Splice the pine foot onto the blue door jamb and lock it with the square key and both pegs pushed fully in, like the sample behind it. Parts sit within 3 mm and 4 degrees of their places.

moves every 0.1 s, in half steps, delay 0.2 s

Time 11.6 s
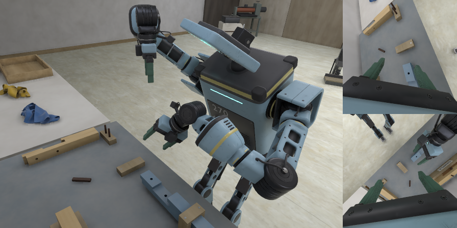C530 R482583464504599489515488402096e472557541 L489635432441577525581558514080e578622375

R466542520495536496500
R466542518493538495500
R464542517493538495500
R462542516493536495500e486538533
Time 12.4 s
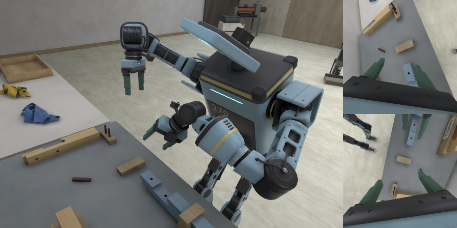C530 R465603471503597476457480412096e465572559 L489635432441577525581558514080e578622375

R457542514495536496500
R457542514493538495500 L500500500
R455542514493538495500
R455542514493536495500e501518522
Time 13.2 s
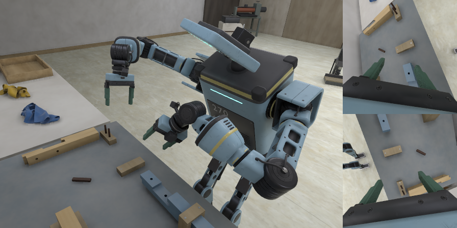C530 R446621477495594468416478450096e465583569 L489635432441577525581558514080e578621375

R449542512495538496500
R447542511495536496500
R446542509493536495500
R446544509493536495500
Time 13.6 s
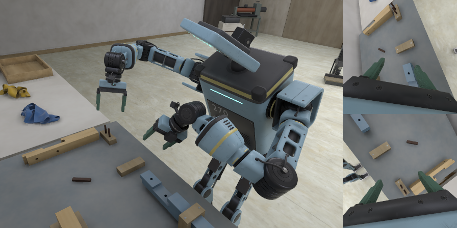C530 R436629479490593466406480473096e464586571 L489635432441577525581558514080e578621375

R444542510493536495500e497510497
R444540510493536495500e496504492
R444542510495538496500e495506490
R444542508495538496500e492514487
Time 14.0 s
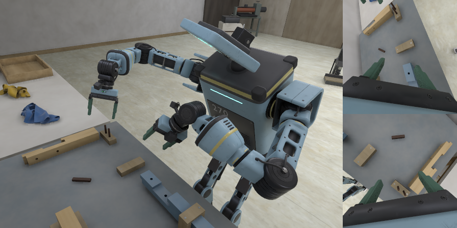C530 R424638481485592465401484500096e464589571 L489635432441577525581558514080e578622375

R444544508493536495500e492518487
R442542509493536495500e491514482
R442542509495536496500
R442540507494536498500
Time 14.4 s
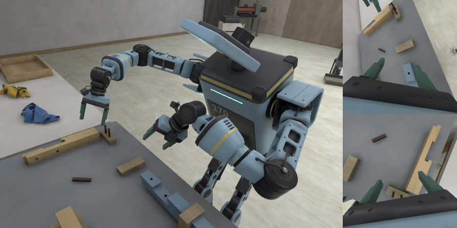C530 R412647482479591466405488528096e462592568 L489635432441577525581558514080e578621375

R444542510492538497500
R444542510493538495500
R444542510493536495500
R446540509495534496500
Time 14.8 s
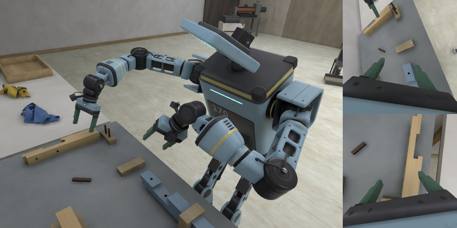C530 R399656484473591468416493554096e460595562 L489635432441577525581558514080e578622375

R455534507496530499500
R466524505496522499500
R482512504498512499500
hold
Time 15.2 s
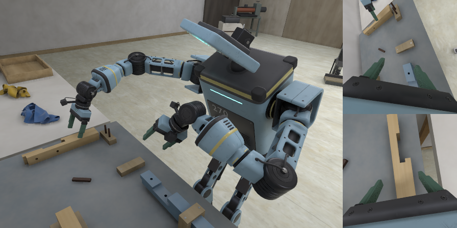C530 R388665486468591472432499573096e458599555 L489635432441577525581558514080e578622375

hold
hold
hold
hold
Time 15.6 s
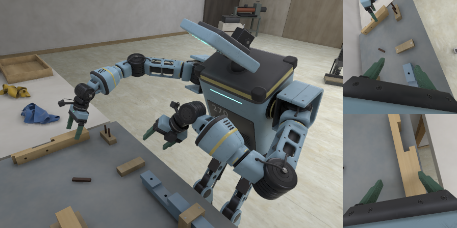C530 R386666486467591473436500577096e458600553 L489635432441577525581558514080e578622375

R487500500
R473500499
R455498497
R444496497500498500500
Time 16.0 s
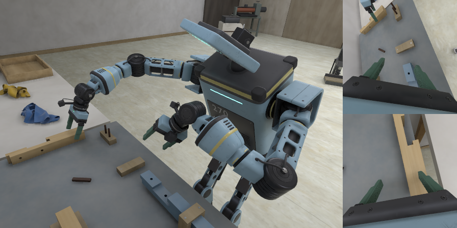C530 R384666486467591473436500577096e457601551 L489635432441577525581558514080e578622375

R451498495
R467500497
R484498498
hold
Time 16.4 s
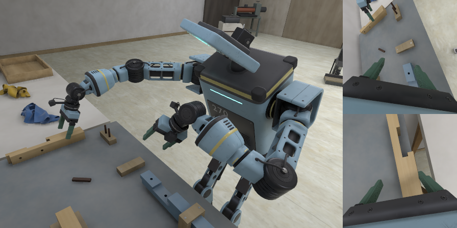C530 R374666485468591473435500576096e457605541 L489635432441577525581557514080e578622375

hold
hold
B501499500
B508495501
B519488501
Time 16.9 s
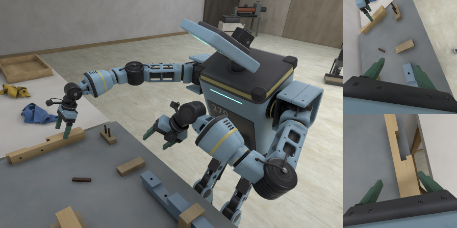C530 R372666485468591473435500576096e457606537 L489635432441577525581558514080e578622375

B527483502
B525484501
B514491501
hold
